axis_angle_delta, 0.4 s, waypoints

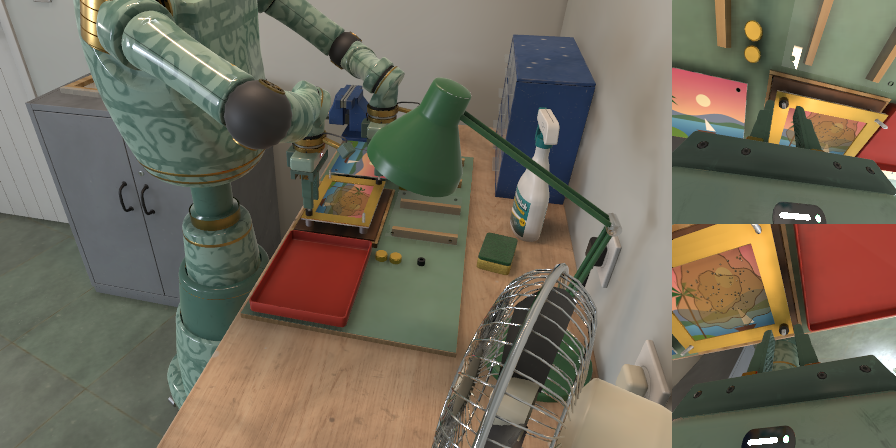R 285 -82 977, -1 0 -100, 0 -100 0, 28. L 402 93 978, 1 -1 -100, 0 -100 1, 28. Base. Camera 584 -968 1534, -22 80 -56, 97 26 -1

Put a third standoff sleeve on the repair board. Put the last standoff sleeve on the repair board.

right position: -0.6 0.1 -2.7; rotation: 0.08 0.95 0.30 0.3
left position: -0.2 -0.1 -2.9; rotation: 0.14 0.99 -0.01 0.2
base: 0.0 0.0 0.0
